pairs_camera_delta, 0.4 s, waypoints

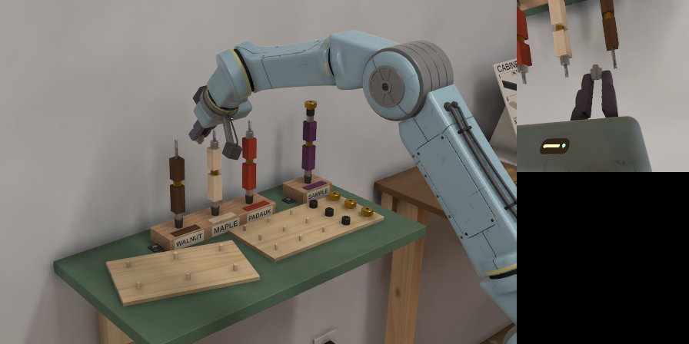R -113 -72 1419, -45 50 74, -74 26 -62, 14. Base. Camera 1598, 1 -92 -39

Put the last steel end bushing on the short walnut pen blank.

position x=-45 y=-15 z=+5 rotation rx=+0.1 ry=+2.1 rz=+0.7 grip=-6 | base forward=+0 left=+0 turn_left=+0.0
